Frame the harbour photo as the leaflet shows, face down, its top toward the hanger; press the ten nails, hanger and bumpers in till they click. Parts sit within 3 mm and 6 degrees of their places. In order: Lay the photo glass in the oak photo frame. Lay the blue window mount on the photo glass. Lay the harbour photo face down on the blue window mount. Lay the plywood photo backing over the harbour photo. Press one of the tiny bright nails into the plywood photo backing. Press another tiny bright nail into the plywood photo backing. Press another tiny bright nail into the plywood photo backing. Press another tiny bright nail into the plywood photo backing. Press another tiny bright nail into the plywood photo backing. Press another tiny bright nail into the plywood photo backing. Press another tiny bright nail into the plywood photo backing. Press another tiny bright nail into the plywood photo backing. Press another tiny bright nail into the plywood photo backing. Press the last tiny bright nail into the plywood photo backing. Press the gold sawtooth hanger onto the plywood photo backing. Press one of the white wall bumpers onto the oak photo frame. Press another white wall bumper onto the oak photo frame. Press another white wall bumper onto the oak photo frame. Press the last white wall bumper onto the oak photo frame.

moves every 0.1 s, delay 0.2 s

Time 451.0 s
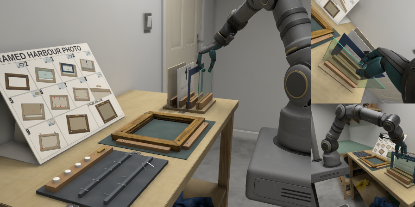C516 R551550547500600500409500541009t512529605i518551606m503550606e582485463

Rt500505500i500493500m500494500
Rt500505500
Rt501512495i499491496m500496497
Rt503525487i498484492m501492495
Rt505534478i498479487m501489492
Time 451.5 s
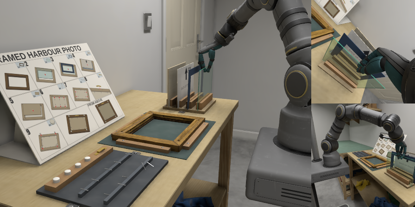C516 R550550547500600500409500541000t512533605i518543606m503544606e582485463

R500494500m501490494
R500487499t505534480i497478487m501488493
R499478498t505533481
R497472495
R491474482
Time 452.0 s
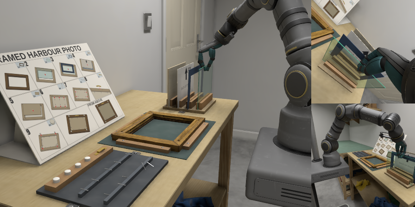C516 R550547547500600500409500541000t512535604i518543605m502544605e583484462

R483481467
R475489451
R469494441
R467498436
R466499434
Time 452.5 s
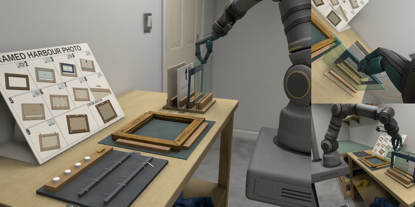C516 R544540534500600501409500541000t512535604i518543605m501543604e584478450

R466500434
R466500434
R465501437499498498500
R463503441498496495500
R459506447497492491500
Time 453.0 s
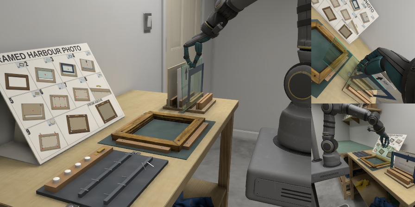C516 R530540507500600501409500541000t512535604i518543605m501543605e591473433

R456509453496489488500
R454512457496487486500
R453513460496486485500
R454513461496486485500
R457512463495487486500
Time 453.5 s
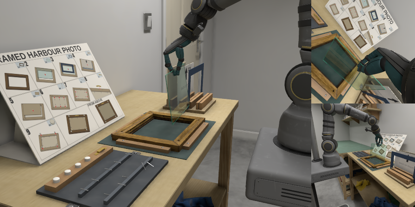C516 R513544488516599497405517528000t512535604i518543605m501543605e586473434

R465510470496489488500
R474507479497492492500
R485504488499495495500
hold
R498500498t505533479i498477487m503488493
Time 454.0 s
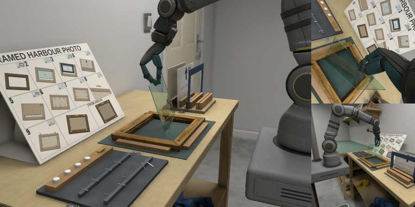C516 R500548477532595496406532513000t512535604i518543605m501543605e575477440

hold
hold
hold
Rt504532480m500488494
hold
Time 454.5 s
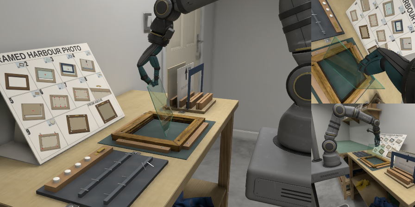C516 R499548476533594496406533512000t513536604i518544605m504544605e575477440

R500499501
hold
hold
R500499502499499498500
R500500502499498496500
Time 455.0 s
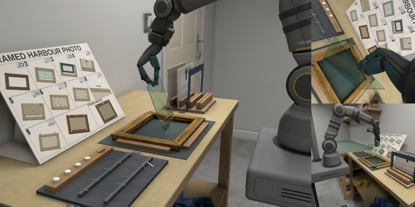C516 R499548476533594496406533512000t512536604i517544605m503544605e575477440

R500502502499498495500m501487493
R500506501499497494500
R501511500
R502515499500499497500
R506514499500504499500
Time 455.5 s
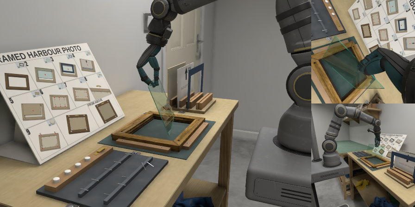C516 R499549477538592496408539509000t512536604i517544605m505544606e572478441

R510510501500509499500
R513505502500513500500
R515502503500516499500
R515501504500516499500
R513501504499516498500
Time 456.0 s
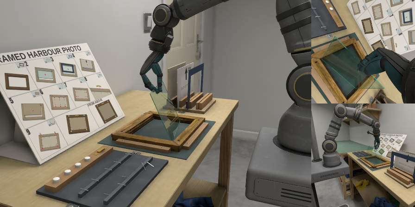C516 R503554476539592492410540519000t512536604i518544605m505544606e574477440

R507503506498513494500
R499507508496510490500
R489511510494506486500
R481516511493503483500
R476522512493502481500
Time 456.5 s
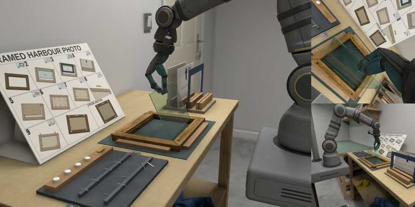C516 R505555478545588481419548533000t512536604i518544605m505544606e571479442

R473527512493502480500
R474531511494502481500
R478533510494501484500
R482533508496501488500
R486531507497500491500
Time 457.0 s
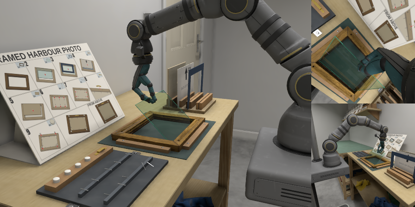C516 R496565483565571472435571529000t512536604i518544605m505544606e550496453

R489528505498500494500
R492524504t505531481m500486491
R495518503
R497513502
R498508501
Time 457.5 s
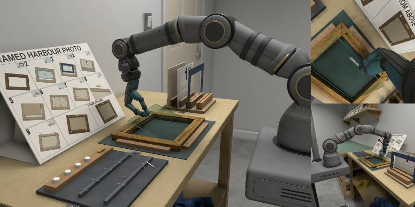C516 R492576485571564470442577526000t512536604i517544606m503544606e542511457

hold
hold
hold
hold
R500499501501500504500t502517493i499487495m502492496
R501499500502500507500t501500500i500499500m500499500
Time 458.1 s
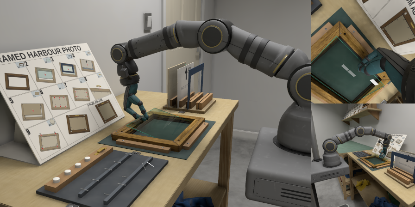C516 R491578485571563469442577526000t512536604i517544606m502544606e541513457

R502498500504501511500t500499500i500501500m500501500
R504498499505501515500t500499499i500500499m499502499
R504498499507501517500t500499499i500500499m499502499
R505498499508501519500t500498499i500501499m500502499
R504499499509500520500t500491501i500507499m500509500
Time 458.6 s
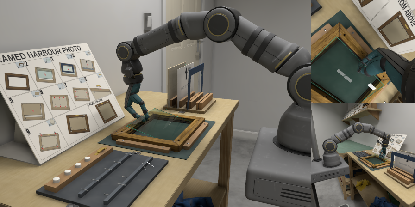C516 R492578485561574473432567531002t512533603i518548606m502547606e547502455

R504499499509500521500t501486501i500510499m501511500
R503499499509500521500i500510499m501508500
R502499499508500518500t501495501i500507499
R499500501505500513500
R496500502503500508500t500502500i500500499
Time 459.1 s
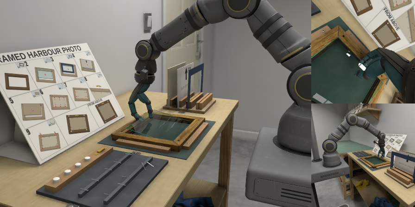C516 R492579484538591483417542538026t513520604i518560605m503557606e557489450

R493500504i500497501m501499500
R492500504501500502500i500496501
R493500503
R495498503m500499499
R497493502
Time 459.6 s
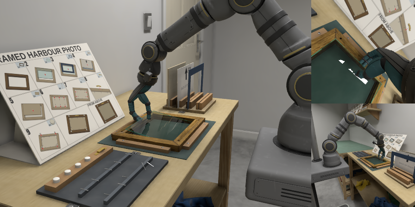C516 R490579486532594486415535539023t513522604i518557605m504557606e558488450

R500486502500500501500t500502500i500498500m500497500
R506475506501500502500t500503500m500499500
R516464512502500505500t501514496i500491498m500496499
R531455523503500508500t500501500i500498500m500499500
R545449532505500511500t501511497i500493498m500495499
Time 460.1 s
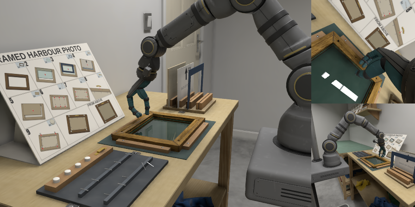C516 R490572487529595487414532539015t513526604i518554605m504554605e561486449

R554446540506500514500t499496502i500502501m500499501
R558446543507500515500t500504499i500497499m500498499
R559447545507500515500t499494502i500503502m500501501
R559450547506500514500i500502501
R555460554505500511500
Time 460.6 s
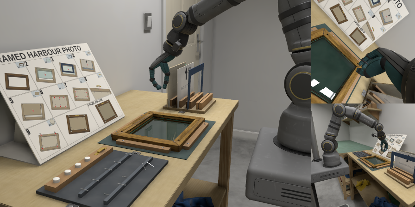C516 R510551502511599495410512541008t513531603i518550605m504551605e580476443

R550472563504500508500
R544486572
R540496578501500502500
R537502580
R534505577
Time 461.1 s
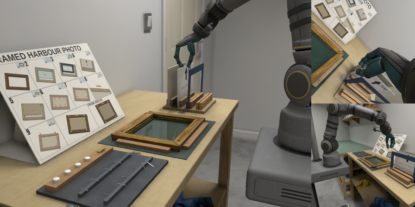C516 R530540527500600500409500541014t512526605i518553606m504552606e584477449

R528505562
R520504545
R512502525
hold
hold
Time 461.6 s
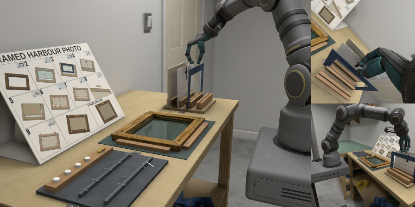C516 R541542551500600499409500541014t512526605i518553606m504552606e583487467

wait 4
R499499500
R498499500
hold
R499500500
hold
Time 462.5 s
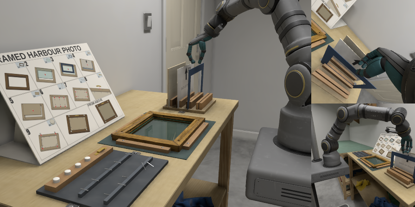C516 R541542551500600500409500541014t512526605i518553606m504552606e583488467

hold
R500500499
R500501499
R501504498
R502508498
R502514499
R501518500
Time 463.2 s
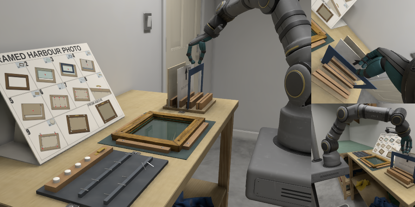C516 R541543551500600500409500541014t512526605i518553606m504552606e583487467

R500519500
R500515500
R500509500
hold
hold
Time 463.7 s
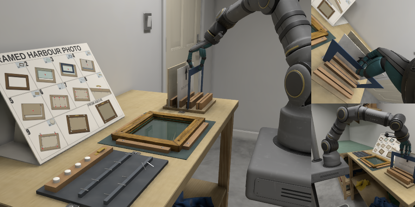C516 R542549551500600500409500541014t512526605i518553606m504552606e584488468

R499500500t500504500i500496500m500497500
Rt500506500i500494500m500494500
Rt500506500i500494500
Rt500506500i500494500m500494500
R500499500t500506500i500494500m500494500
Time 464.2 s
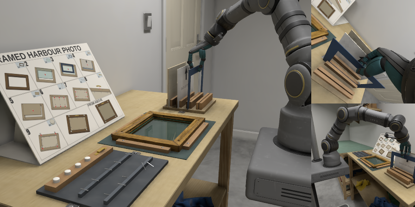C516 R541550551500600500409500541004t512531605i518548606m504548606e583488468

R500494500t501505498i500496498m500498499
R500488500t502518492i499488494m500494496
R499479499t504530484i498481490m500490494
R498474496t505533480i498478488m500488493
R492476483
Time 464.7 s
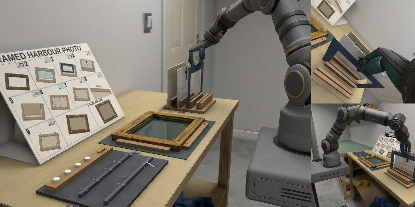C516 R542547551500600500409500541000t513535604i518544605m503544605e584487467

R485481468
R478489452
R473495442i498479488
R471498436
R470500434
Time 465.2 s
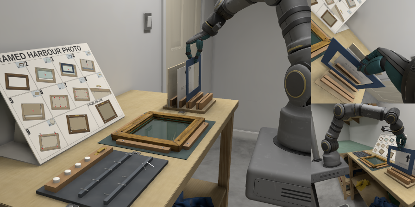C516 R536540538500600500409500542000t513536604i518543605m507544605e584480456

R470500434
R470500434
R469501435499498498500
R468503438499496496500
R466506442498493492500
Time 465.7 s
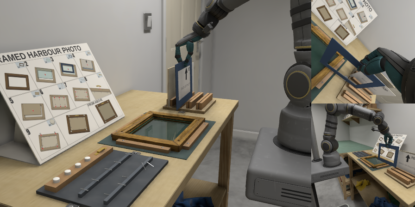C516 R523540512500600500409500541000t513536604i518543605m507544605e587474438

R465509447497490489500
R464512450496487486500t505532480m497487493
R464514452495485485500
R464514454495485484500
R466513457495486485500t506532480m500488493
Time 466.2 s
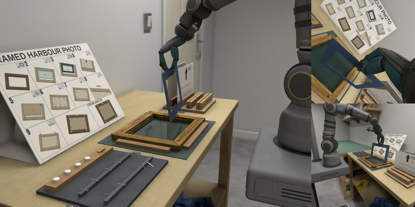C516 R510544490515599497405515528000t513536604i518543605m505544605e585474436

R473511466496489488500
R481508475497492491500
R489504486m503490495
hold
R498500498
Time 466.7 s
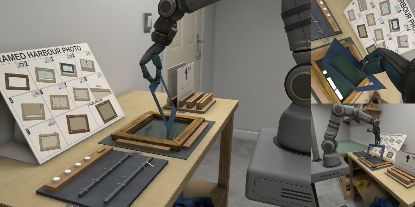C516 R500548477532595496406532513000t512536604i518543605m502543605e576477441

Rm500488493
hold
hold
hold
hold
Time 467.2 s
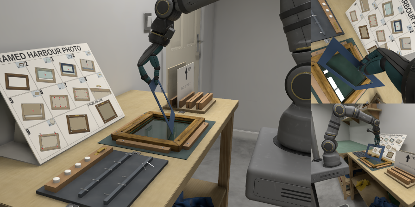C516 R499548476532595496406532512000t513536604i518543605m505544605e576477441

R501500502m499487492
hold
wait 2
Rm501489493
hold
hold
